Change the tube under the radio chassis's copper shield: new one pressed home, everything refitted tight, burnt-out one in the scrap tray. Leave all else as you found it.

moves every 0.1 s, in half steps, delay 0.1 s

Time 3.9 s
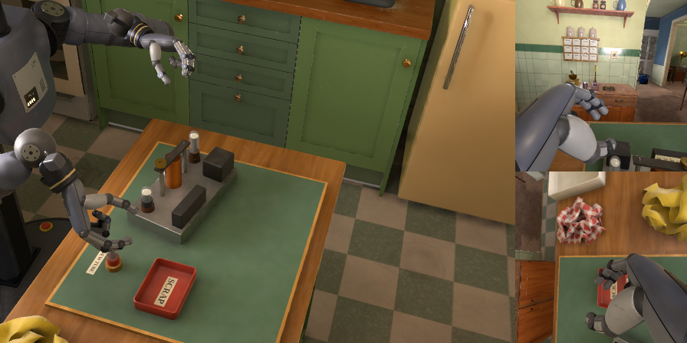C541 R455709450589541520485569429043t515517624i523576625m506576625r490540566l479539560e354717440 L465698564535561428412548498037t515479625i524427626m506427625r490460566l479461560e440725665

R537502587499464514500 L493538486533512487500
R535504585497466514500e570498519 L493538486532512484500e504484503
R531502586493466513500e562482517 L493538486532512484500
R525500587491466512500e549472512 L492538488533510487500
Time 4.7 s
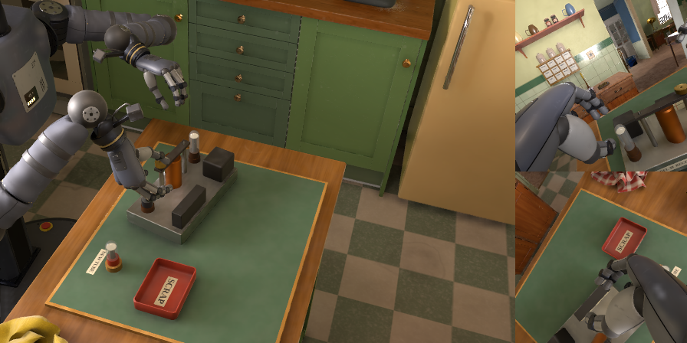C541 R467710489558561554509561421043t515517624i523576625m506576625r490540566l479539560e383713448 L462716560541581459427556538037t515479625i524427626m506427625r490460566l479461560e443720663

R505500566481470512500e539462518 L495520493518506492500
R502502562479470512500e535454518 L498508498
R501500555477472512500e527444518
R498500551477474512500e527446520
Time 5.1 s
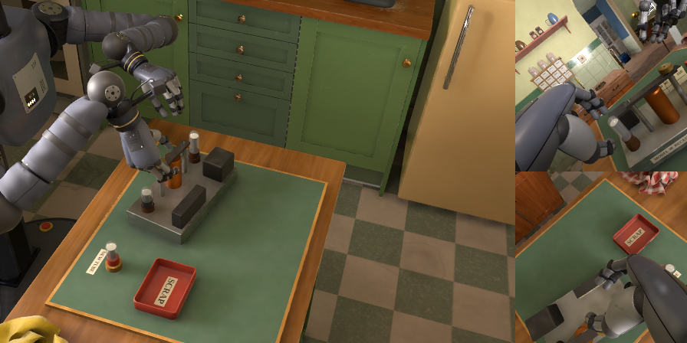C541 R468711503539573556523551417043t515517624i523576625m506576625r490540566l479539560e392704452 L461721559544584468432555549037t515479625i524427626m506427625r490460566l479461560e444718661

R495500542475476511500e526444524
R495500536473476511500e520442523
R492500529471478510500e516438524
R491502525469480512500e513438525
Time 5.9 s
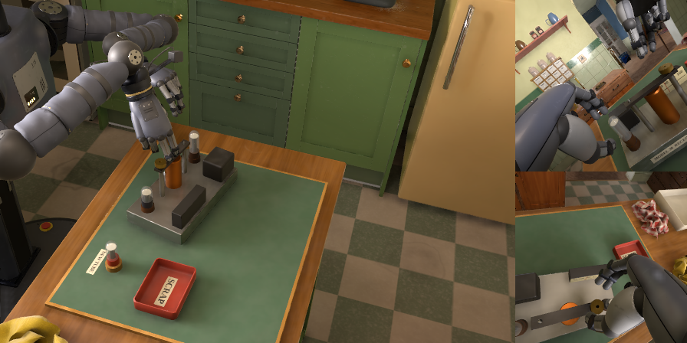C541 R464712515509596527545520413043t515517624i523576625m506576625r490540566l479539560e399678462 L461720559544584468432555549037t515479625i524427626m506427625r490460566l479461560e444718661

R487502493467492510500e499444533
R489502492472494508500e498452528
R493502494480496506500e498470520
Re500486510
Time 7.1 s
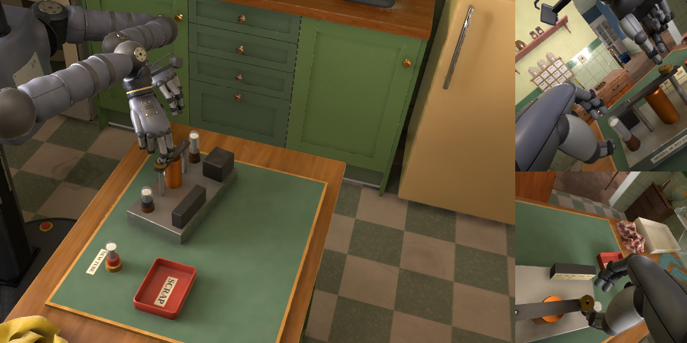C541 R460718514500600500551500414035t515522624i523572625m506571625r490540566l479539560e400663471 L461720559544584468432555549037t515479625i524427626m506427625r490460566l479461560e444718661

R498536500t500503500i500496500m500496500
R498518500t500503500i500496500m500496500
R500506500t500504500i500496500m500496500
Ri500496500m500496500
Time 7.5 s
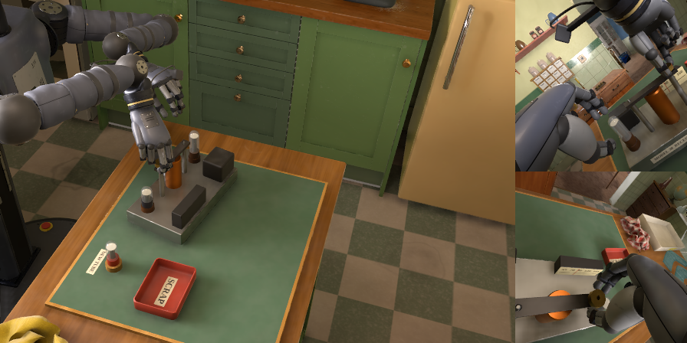C541 R460725514500600500551500414027t515525624i523567625m506567625r490540566l479539560e401666471 L461721559544584468432555549037t515479625i524427626m506427625r490460566l479461560e444718661

Rt500504500i500495500m500496500
Rt500499500i501500500m500496500
Ri500501500m500495500
R500500500500496500500t501511497i499495498m500497498r500500499l500500499
R500500502500478500500t502522494i498489497m500493496r500500497l501500497
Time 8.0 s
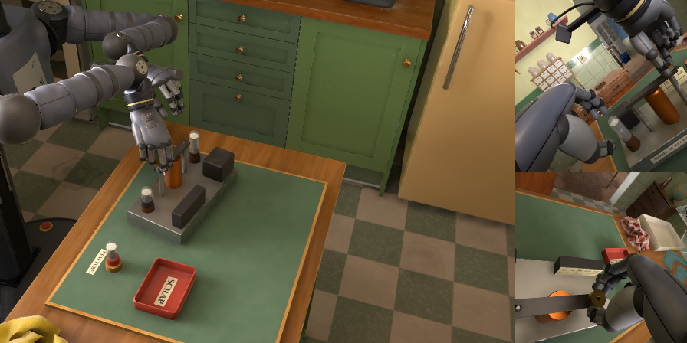C541 R460725514500600500551500414022t515526625i524564626m506562625r490540566l479539560e401666471 L461720559544584468432555549037t515479625i524427626m506427625r490460566l479461560e444718661

R500500502500456500500t501519495i499491498m500495497
R500500500500432500500t501518495i499491498m500493497r500500497l501501497
R500500500500412500500t502519494i499490497m500492497r500500497l501500497
R500500500500402500500r500500497
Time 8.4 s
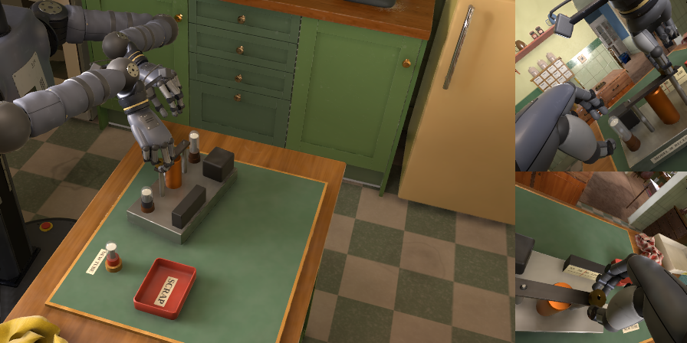C541 R460726515500600500574500433019t515529624i524563626m506562625r490540563l479539557e396668465 L461720559544584468432555549037t515479625i524427626m506427625r490460566l479461560e444718661

R498500500502400500500r500500497l500500498e437540440
R498500500500402500500t503521493i498488496m499490496r500500497l500500498
R498500500500406500500t504525491i497486495m499488495l500500498
R500500500500422500500t504526490m499488494r500501497l500501498
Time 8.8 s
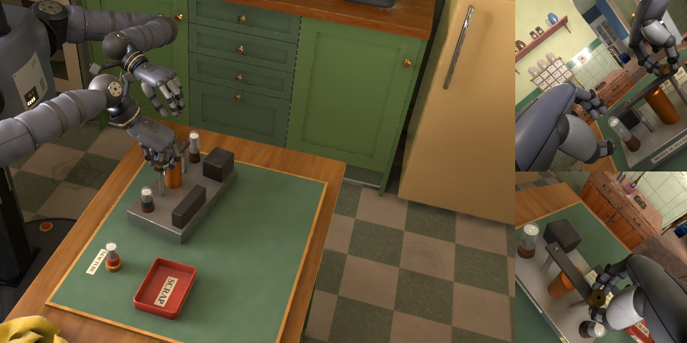C541 R460725515500600500600501491018t515529624i524563626m506562625r490540560l479539554e384677452 L461720559544584468432555549037t515479625i524427626m506427625r490460566l479461560e444718661

R500500500502442500500i498484494
R498500502502466500500t502526490l500501499
hold
Rm500490495r499501499l500501499
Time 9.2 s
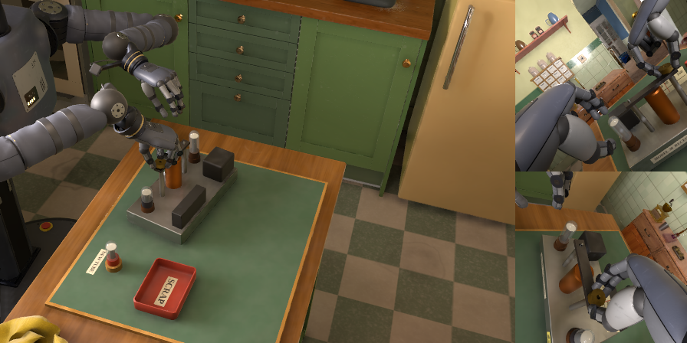C541 R460725514500600500591500542017t516530624i525563625m505561624r490541557l479540552e380683448 L461721559544584468432555549037t515479625i524427626m506427625r490460566l479461560e444718661

hold
Rt503521493i497488496m500491496
Rt501508498i499495499m500496499r501500500
Rt500499500i500501500m500501500r501499501l500499501
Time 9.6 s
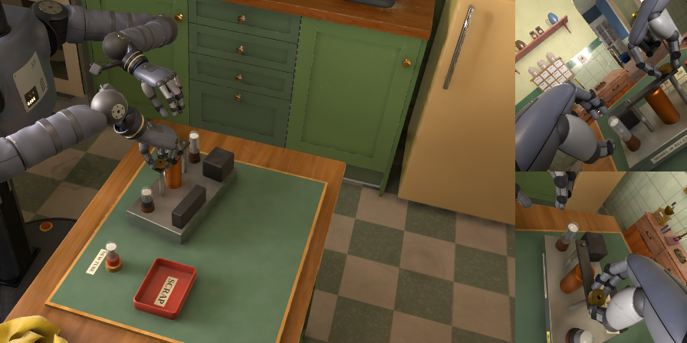C541 R460725514500600501590500543017t515530624i525563625m505561624r490542556l478541551e380683448 L461721559544584468432555549037t515479625i524427626m506427625r490460566l479461560e444718661

Rt500498500i501502500m500502500
Rt501497500i500503500m500503500
R500500500t501496500i500504500m500503500
Rt501493500i499508500m500508500r500500503l501500502
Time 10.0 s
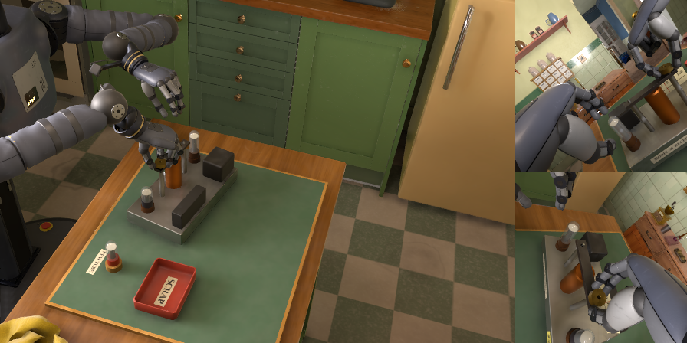C541 R460725515500600501590500543023t514527624i525566625m505564625r491541557l478540552e380683448 L461720559544584468432555549037t515479625i524427626m506427625r490460566l479461560e444718661

Rt500495500r500499504l501498503
Ri499504500m501505500l501499505
Ri499500500r499500505
Rl500499503
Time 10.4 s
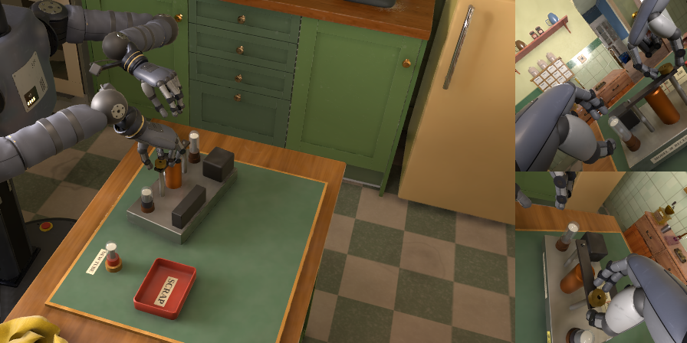C541 R460725515500600500590500543035t515522624i524573625m505571625r491540560l479539554e380683448 L461720559544584468432555549037t515479625i524427626m506427625r490460566l479461560e444718661

R507498504r499501503l500500502
R515498507r500500502l500500502
R523498499
R529498488r500500501
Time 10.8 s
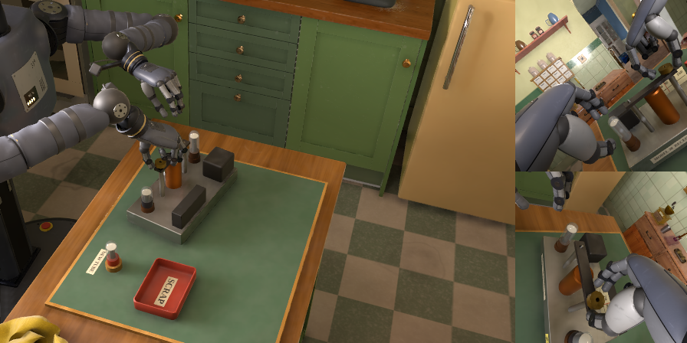C541 R462725515500600500590500543036t515521624i523572625m506572625r490540565l479539559e382682449 L461720559544584468432555549037t515479625i524427626m506427625r490460566l479461560e444718661

R537498491t500503500e518492512
R540500506t500505500
R529500528t501506500
R511500543
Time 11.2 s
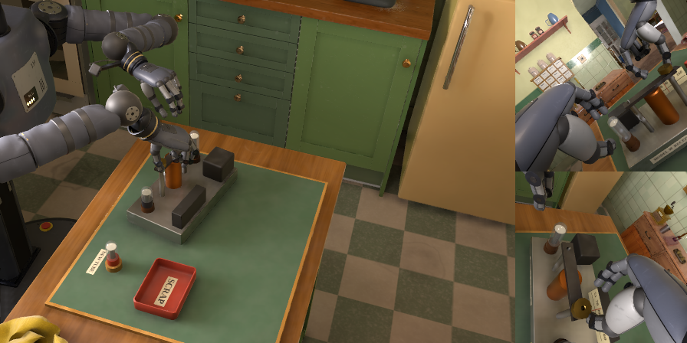C541 R469725514500600501590500543038t514519624i523572625m506572625r490540566l479539559e386681452 L461720558544584468432555549037t515479625i524427626m506427625r490460566l479461560e444718661

R488498540t503503500
R468500528t504500500
R458500508t504498501
R458500485t503495501
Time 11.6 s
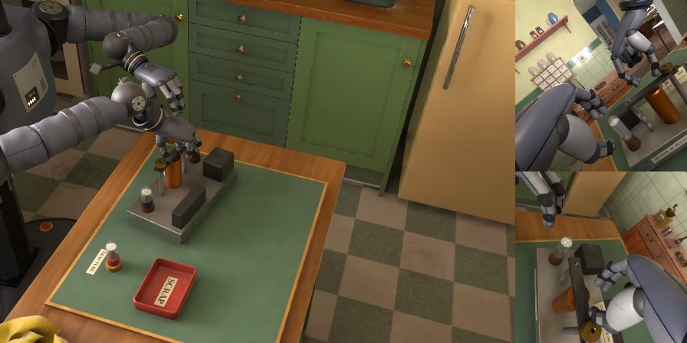C541 R468725522500600500590500543030t514527624i523572625m506572625r490540566l479539559e389680454 L461721559544584468432555549037t515479625i524427626m506427625r490460566l479461560e444718661

R474500470t500494501
R490500461t498494501
R510500463t495495500
R526502471t494498500
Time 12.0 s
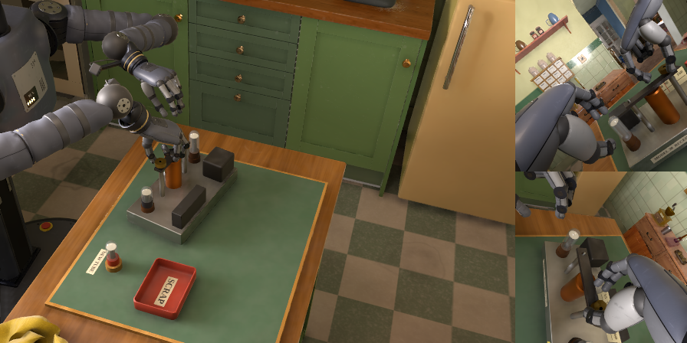C541 R462725517500600500590500543036t520521625i523572625m506572625r490540566l479539559e383681450 L461720559544584468432555549037t515479625i524427626m506427625r490460566l479461560e444718661

R537502489t494501499
R539500508t497504499e530488521
R529498526t499505499
R512498541t501505500
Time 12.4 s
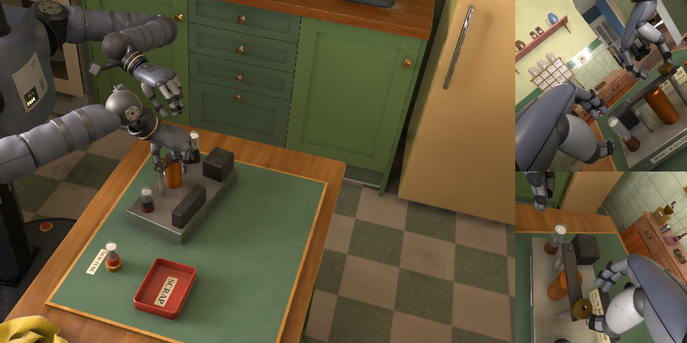C541 R469725514500600501590500543040t512517624i523572625m506572625r490540566l479539559e386681452 L461721558544584468432555549037t515479625i524427626m506427625r490460566l479461560e444718661

R488498540t503504500
R467500530t505502501
R458500508t505498501
R458502485t504495501
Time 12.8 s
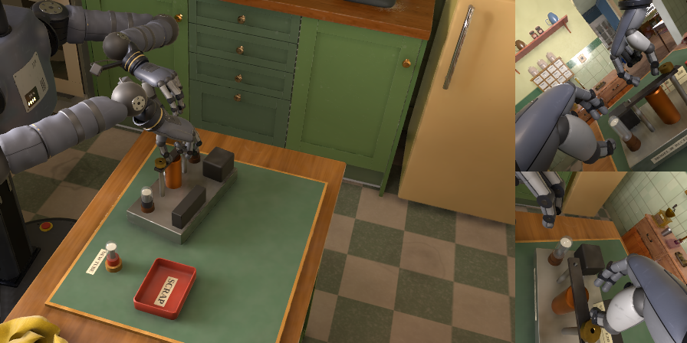C541 R469725521500600500590500543030t511526623i523572625m506572625r490540566l479539559e389679454 L461721559544584468432555549037t515479625i524427626m506427625r490460566l479461560e444718661

R472502468t502493501
R488502459t498492501
R508502461t496494500
R525500470t494497500
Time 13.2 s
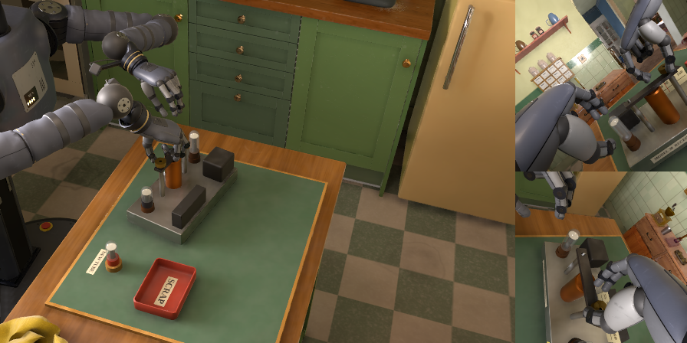C541 R462725517500600500590500543036t521521625i523572625m506572625r490540566l479539559e383681450 L461720559544584468432555549037t515479625i524427626m506427625r490460566l479461560e444718661

R537500489t494501499
R539500508t496504499
R529500526t498505499e528486520
R512500541t501505500 L500500502
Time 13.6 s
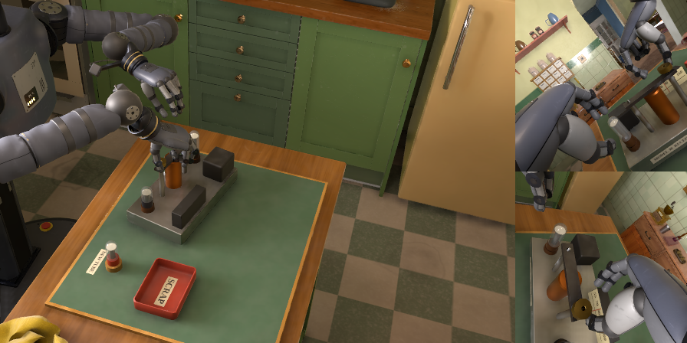C541 R468725514500600501590500543041t513516625i523572625m506572625r490540566l479539559e386682452 L461720558544584468432555549037t515479625i524427626m506427625r490460566l479461560e444718661

R488498540t503505500
R465500530t506503501
R456500507t506498501
R458502485t504495501
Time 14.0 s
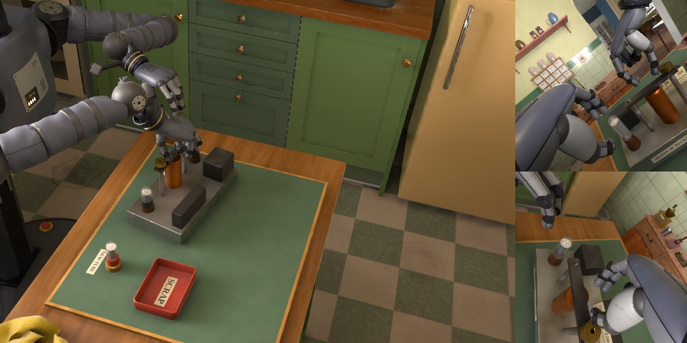C541 R469724521500600500590500544031t511526623i523572625m506572625r490540566l479539559e389679454 L461721559544584468432555549037t515479625i524427626m506427625r490460566l479461560e444718661

R472502468t501493501
R486502460t498493501
R490502467t496494501
R488502479t494498500
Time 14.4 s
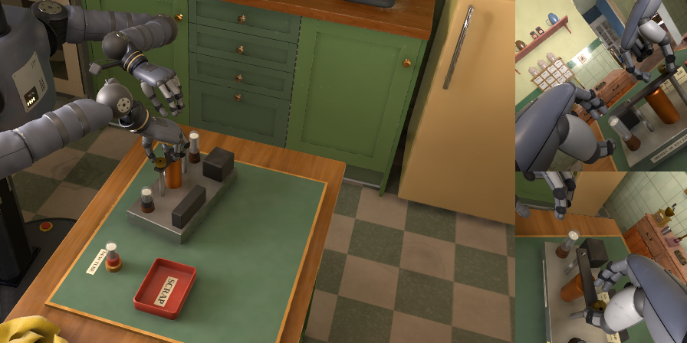C541 R462724517500600501590500543036t520521625i523572625m506572625r490540566l479539559e383681450 L461720559544584468432555549037t515479625i524427626m506427625r490460566l479461560e444718661

R488500491t496500500
Rt499502499
R498500502
hold
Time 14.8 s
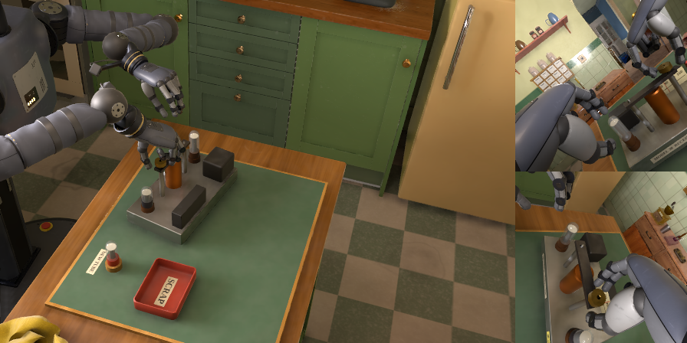C541 R460725515500600501590500543038t514519625i523572625m506572625r490540566l479539559e380682449 L461721559544584468432555549037t515479625i524427626m506427625r490460566l479461560e444718661

Rt500501500
hold
R504498503
R511498506
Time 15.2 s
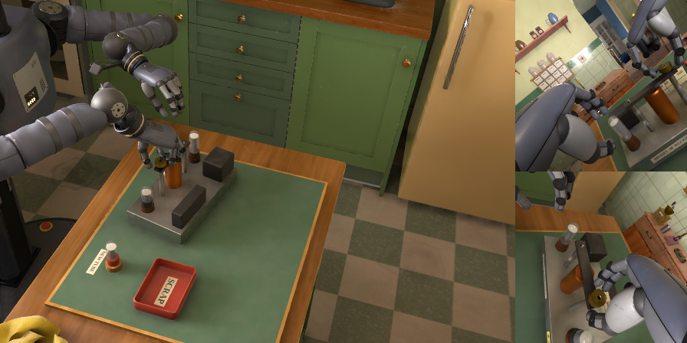C541 R460725515500600500590500543036t515521624i523572625m506572625r490540566l479539559e380682449 L461721559544584468432555549037t515479625i524427626m506427625r490460566l479461560e444718661

R518498502
R527498489
R533498487
R539500500t500504500e523490515
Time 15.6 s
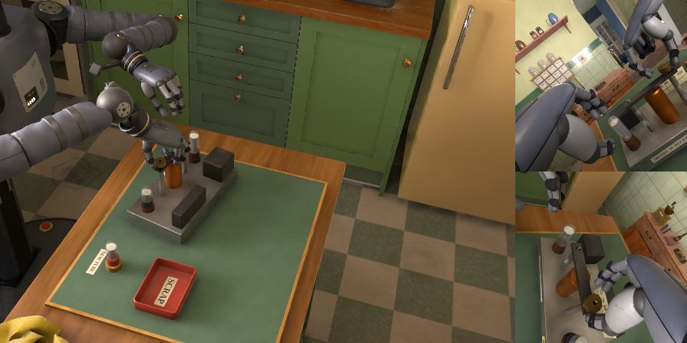C541 R464724514500600500590500543039t515518625i523572625m506572625r490540566l479539559e383682450 L461720559544584468432555549037t515479625i524427626m506427625r490460566l479461560e444718661

R535502518t501505500
R521500537
R501500543t503504500
R476500536
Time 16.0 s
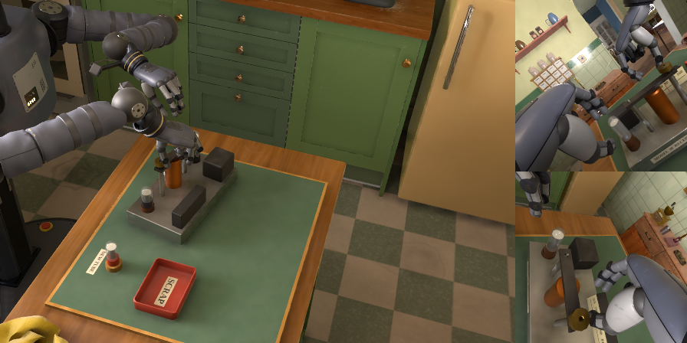C541 R470724516500600501590500543036t513521624i523572625m506572625r490540566l479539559e388680454 L461721559544584468432555549037t515479625i524427626m506427625r490460566l479461560e444718661

R460500516t503499500
R458500493t501497500
R468500477t500496500
R483500466t498496500
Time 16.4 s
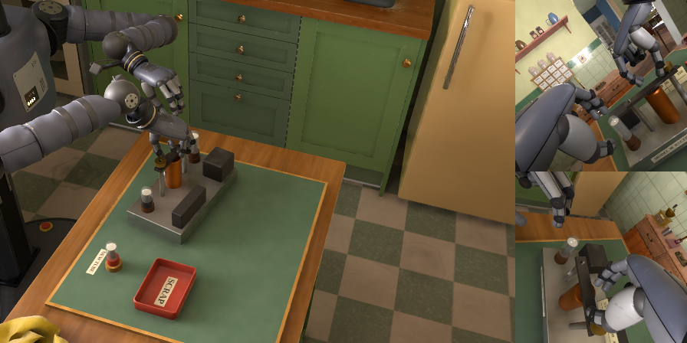C541 R464724521500600500590500543032t518525624i523572625m506572625r490540566l479539559e387679453 L461720559544584468432555549037t515479625i524427626m506427625r490460566l479461560e444718661

R493500466t496497500
R491502476t496499500
R488502487t497500500
Rt499501500
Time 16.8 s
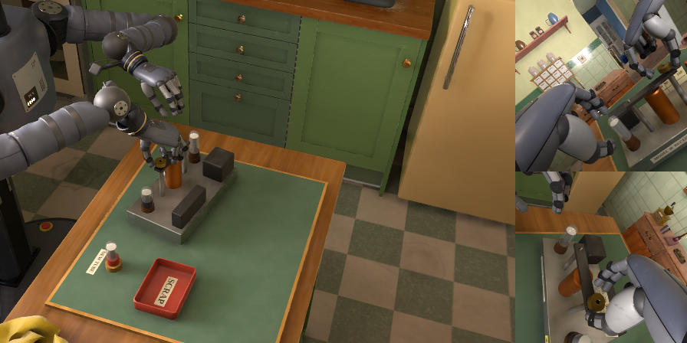C541 R461725515500600501590500543036t516520624i523572625m506572625r490540566l479539559e381682449 L461721559544584468432555549037t515479625i524427626m506427625r490460566l479461560e444718661

Rt500501500
hold
hold
Rt500505500i500495500m500496500
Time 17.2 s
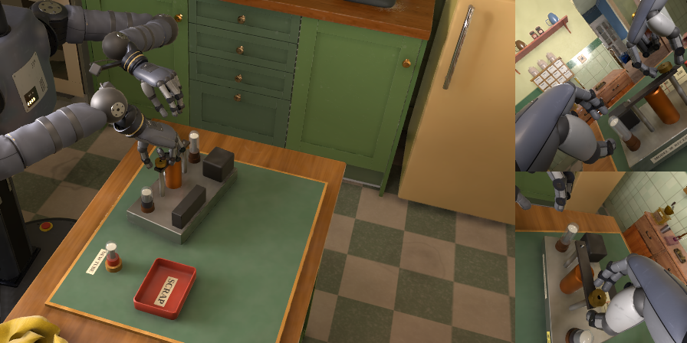C541 R460725515500600500590500543036t515521624i523572625m506572625r490540566l479539559e380682449 L461721559544584468432555549037t515479625i524427626m506427625r490460566l479461560e444718661

hold
Rt500505500i500495500m500496500
Rt500504500i500495500m500496500
Rt500504500i500495500m500496500
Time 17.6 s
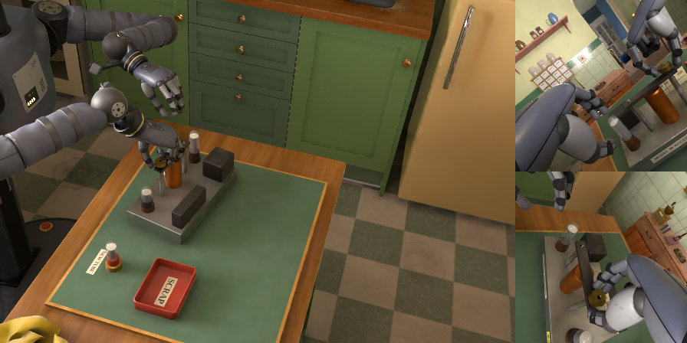C541 R460725515500600500590500543027t515526624i523567625m506568625r490540566l479539559e380682449 L461721559544584468432555549037t515479625i524427626m506427625r490460566l479461560e444718661

Rt500504500i500494500m500496500
Rt500499500i500499500m500496500
Rt500504499i500498499m500499500
Rt501510497i499495498m500497498r500500498l500500499
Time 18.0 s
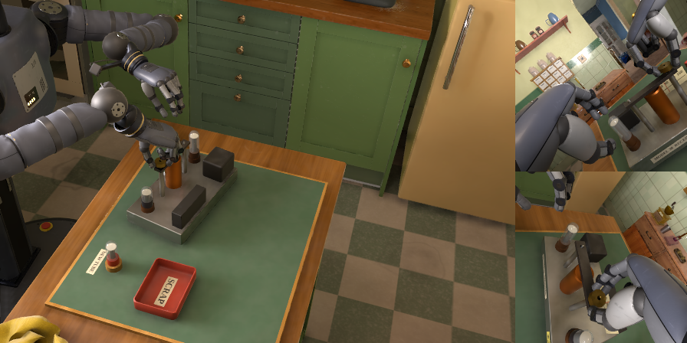C541 R460725515500600500590500543022t515527625i524564626m506565625r490540566l479539559e380682449 L461721559544584468432555549037t515479625i524427626m506427625r490460566l479461560e444718661

Rt501514496i499493498m500496498r500500497l501500497
Rt501511497i499495498
Rt501510498i499494499r500500497l501501497
R500498500r500500497l501501497
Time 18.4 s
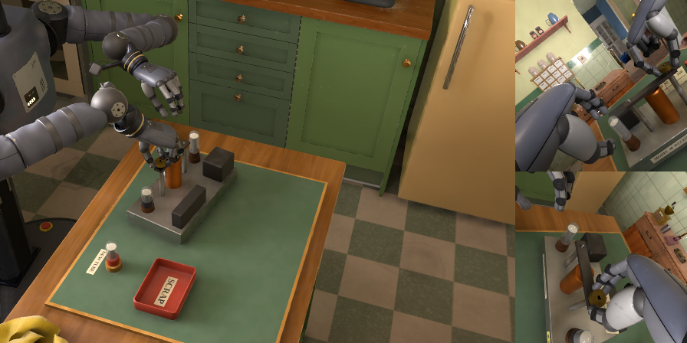C541 R460725515500600500590500543020t515529624i524563625m506564625r490540563l479539557e380682449 L461721559544584468432555549037t515479625i524427626m506427625r490460566l479461560e444718661

R500494500
Rt501511497i499494498r500500497l500500498
R500496500m500495498l500500498
Rr500501497l500500498
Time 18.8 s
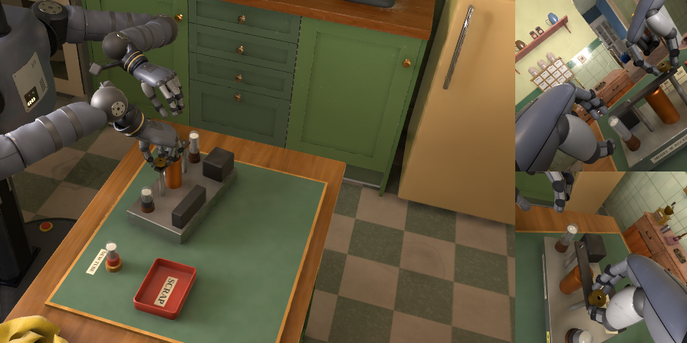C541 R460724515500600501590500543020t515529624i524563626m506565625r490540560l479540554e380682449 L461721559544584468432555549037t515479625i524427626m506427625r490460566l479461560e444718661

Ri499493498l500501498
Rt501512497
R500494500r500501499
R500484500m499494498l500501499
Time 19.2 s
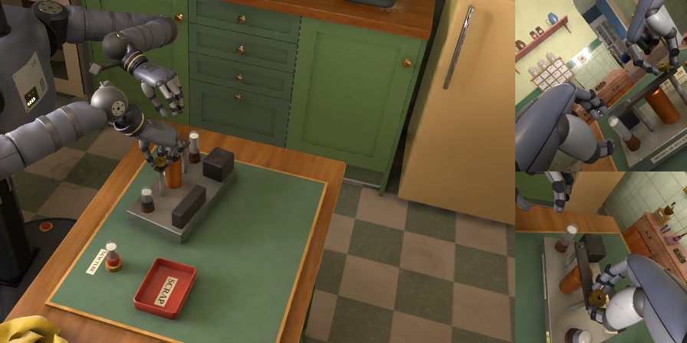C541 R460724515500600501590500543020t515529624i524563626m507564625r490541557l479541552e380682449 L461721559544584468432555549037t515479625i524427626m506427625r490460566l479461560e444718661

R498474500498502500500t501513497r500501499
R498464500500508500500r499501499
R498470491500516500500r499501499e495480505
R497494473500522500500t501513496e482490496
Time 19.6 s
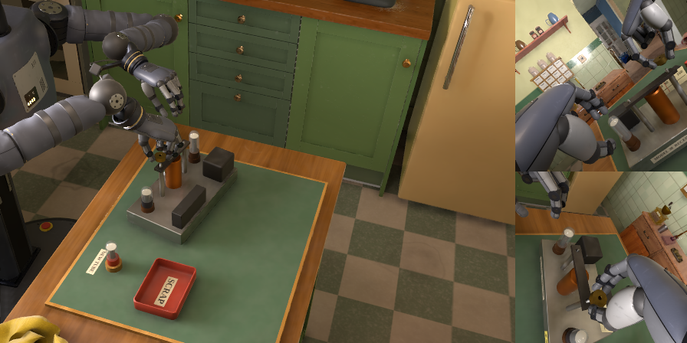C541 R460719514500600500591500541019t515529624i524562625m506564625r490542556l478542551e380680449 L461721559544584468432555549037t515479625i524427626m506427625r490460566l479461560e444718661

R493522454500528500500m500493497r500501500
R491540437500532500500
R489548426500534500500
R489552424500536500500
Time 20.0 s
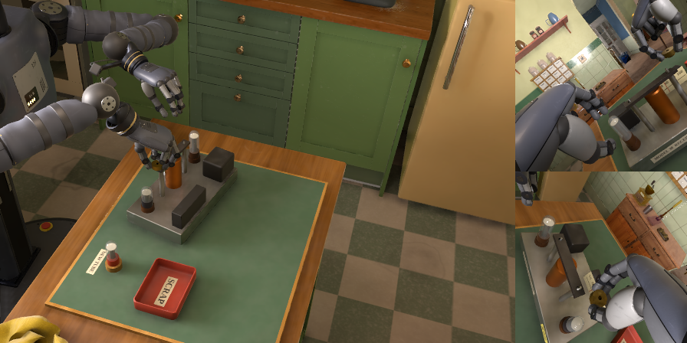C541 R459722506500600500598500522019t515530624i524562625m506564625r490543556l478542551e375681447 L461721559544584468432555549037t515479625i524427626m506427625r490460566l479461560e444719661

R491552427500538500500 L501500494503498505500
R490552429500536500500 L508500479508496512500
R490556431500536500500 L516500462512494519500
R490562439500536500500e481514494 L520502451515492526500
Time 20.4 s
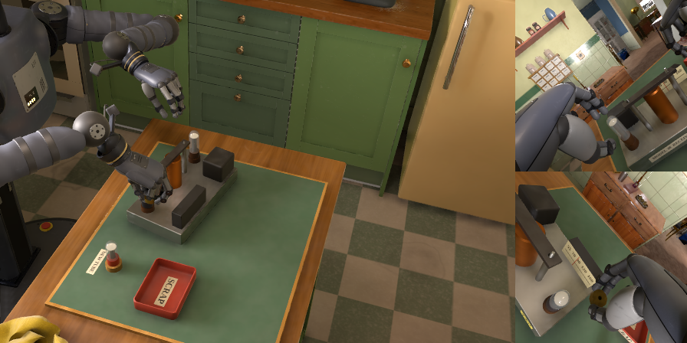C541 R457733490500600501600500495019t515529624i524562625m506564625r490543556l478542551e367688443 L462721557541586471429551549037t515479625i524427626m506427625r490460566l479461560e445717658

R493568456500536500500e495514497 L522500445518490530500
R497574477498536500500e514516501 L524500446518490530500
R500576492498534502500e528516504 L524502446518490530500
R500564498500526500500e525508505 L524502446518490530500
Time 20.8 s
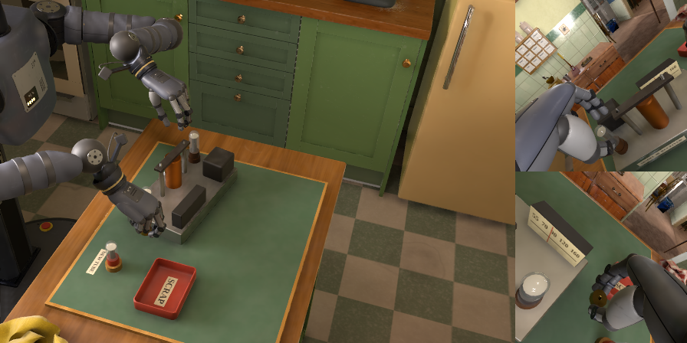C541 R455748480500600501595500468019t515529624i524562625m506564625r490543556l478542551e365691441 L466721546523596485418528549037t515479625i524427626m506427625r490460566l479461560e450711640

R500548500500518500500e522510504 L521500449517492526500
R500532502e510508500 L517500457514492521500
R500520502 L512502470511494517500
L505502487
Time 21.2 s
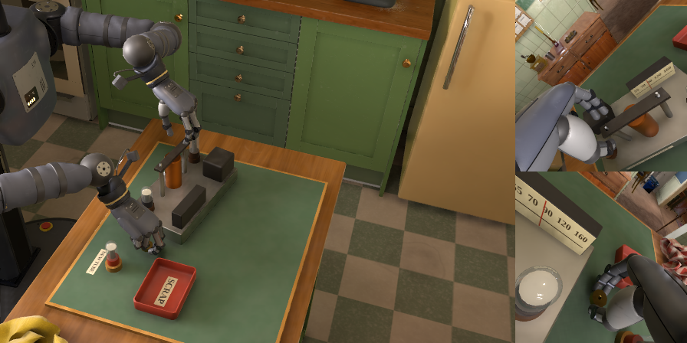C541 R456758479500600501589500455019t515529624i524562625m506564625r490543556l478542551e370694442 L469722537505600497412506547037t515479625i524427626m506427625r490460566l479461560e450705623

hold
hold
Rt500507498i499497499m500497499 L502512500t500494500i500506500m500505500
Rt500501500i500499500m500499500 L502524500
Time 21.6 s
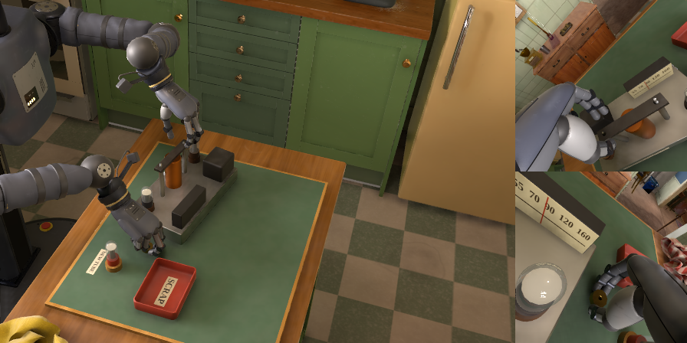C541 R456760479500600500589500455019t515529624i524562625m506564624r490543556l478542551e370694442 L470722534500600500411500545037t515479625i524427626m506427625r490460566l479461560e450704620

Rt500499500i500501500m500501500 L500530502t500494500i500506500m500505500
Rt500498500i500503500m500503500 L499528504t500495500i500506500m500505500
Rt500497500i500504500m500504500 L499518504t500495500i500506500m500505500
Rt500493500i500509500m500507500r500499502l500499501 Lt500495500i500506500m500505500
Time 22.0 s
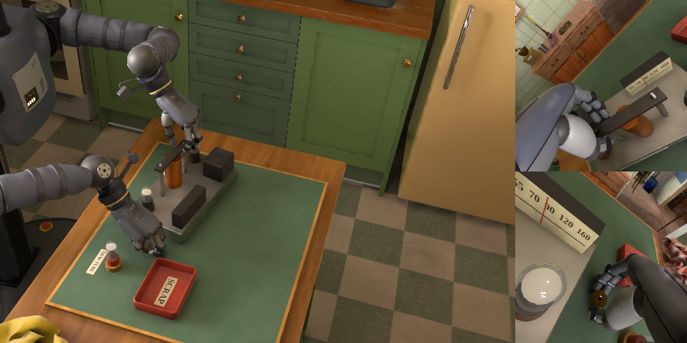C541 R456760479500600500589500455022t515527624i524564625m506566625r490543556l478542551e370694442 L470728534500600500411500545024t515473625i524434626m506433625r490460566l479461560e450708622

Rt500486500i500514500m500510500l500499504 L500500500t500496500i500501500m500505500
Rt500486500i500515500r500498506l500499503 Lt500499499i500503499m500501499
Rt500488500i500512500r500499504l501499505 Lt501493498i499506498m500503498r500500499l500500499
Rt500498500 Lt502487496i499509497m500506497r500500497l500500497
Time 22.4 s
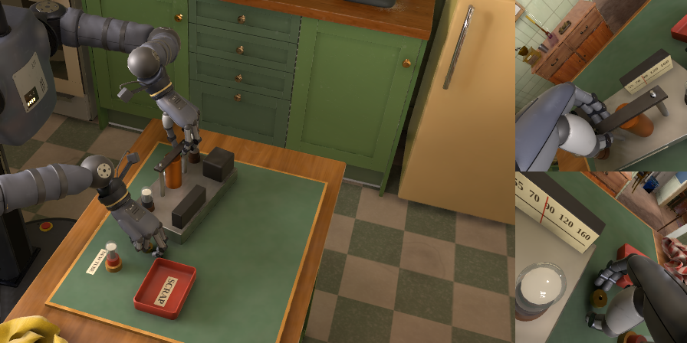C541 R456760479500600500589500455045t515516624i524576625m506576625r490542559l478541554e370694442 L470728535500600500411500545018t515470625i524437626m506437626r490460566l479461560e450708622

R500498500t500499500i500508499m500504500r500500502l500500503 L500498500t502483495i498510497m500508497l501500497
R498486500t500496500i500512499m500509501r500500502l500500502 L500488500r500500497
R500468500i500507499r500500502 L498478500r500500497l501499498
R500444502493500503500i500500501r500500502 L498472502498502500500r500500497l501500498
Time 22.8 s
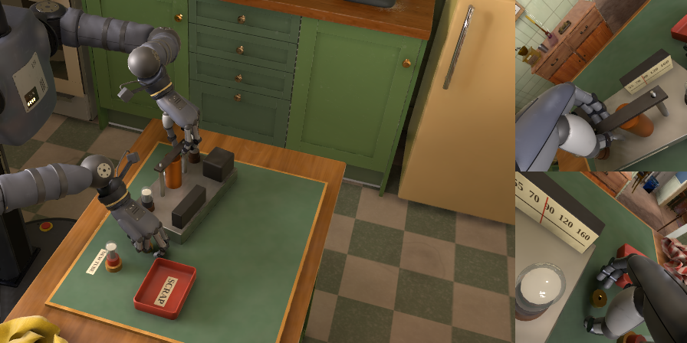C541 R456759479500600500589500455057t515512624i524587625m506581625r490541563l478540557e369694442 L470728535500600500411500545015t515468624i524438626m506438625r490460563l479461557e450708622

R501422504487500505500i500495501r500500502l501500501 L500468502496502501500r500500497l500500498
R504408511484500509500 L507464506492504500500i499510497r500500497l500500498
R506404520481500510500r500499501e536444524 L519462508485506501500
R510414541479500512500l500499501 L547474512479510502500r500499497l500499498
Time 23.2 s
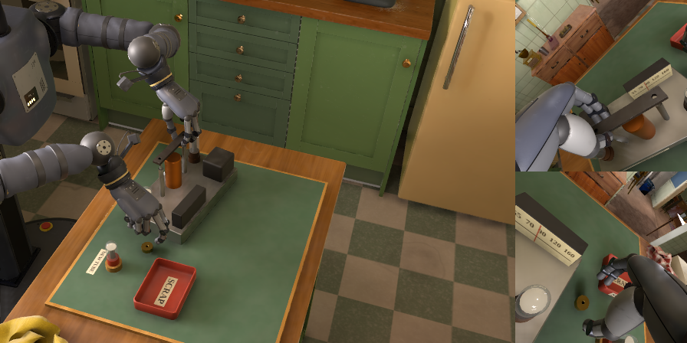C541 R456744480496600493589500455063t515508624i524586625m506586626r490541565l479540559e372688444 L470721535500600497411501546015t515468624i523438626m506438625r490460560l479460554e450705622

R517428567477500512500 L572490517475512503500
R523452588477500512500 L593500523471512502500e500534547
R525470597480500510500 L601500525469514502500t502483494r499499499l500499499e499528545
R524476599481500510500 L603498523469514502500e495532532
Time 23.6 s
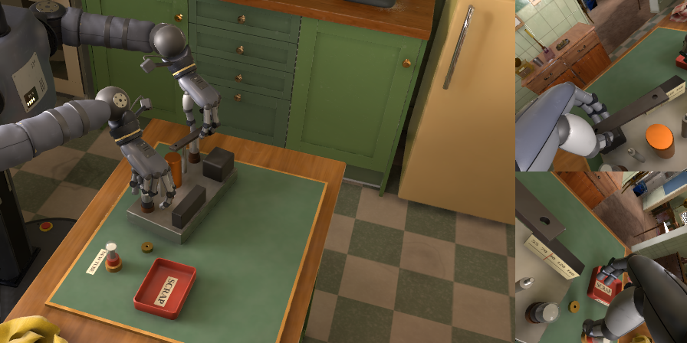C541 R458729489490597479589500455063t515508624i524586625m506586626r490540566l479539560e387675455 L481718536498598483415507552015t515468624i524438626m507438625r491459557l479459552e451710630

R522478599481500510500 L601498523469514502500e497528514
R522480599482500508500 L596500520469514502500r500499499e497522504
R523482597482500508500e561462611 L588500518471512502500
R519490584484500509500e543460607 L565500513479508502500
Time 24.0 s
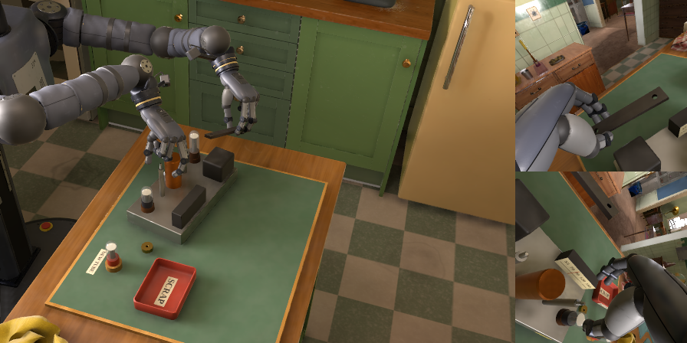C541 R463723513481591464589500455063t515508624i524586625m506586626r490540566l479539560e405666475 L506717541492591459421519559015t515468624i524438626m507438625r490459557l478458552e450715634

R513500564486500507500 L539500508486506499500
R507512536491500504500 L518496504
R501522513493500503500 L504498499
R500516502
